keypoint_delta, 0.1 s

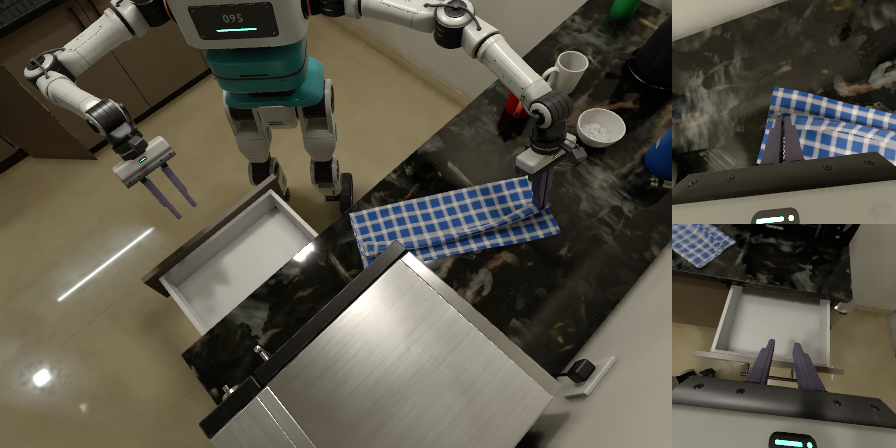R -447 864 490, 37 84 -40, -73 0 -68, 34. L 420 933 509, 17 95 -27, -84 0 -54, 3. Camera 1900, -8 89 44, 100 9 0

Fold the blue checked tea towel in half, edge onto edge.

R500500500 L497501512491507523483507518
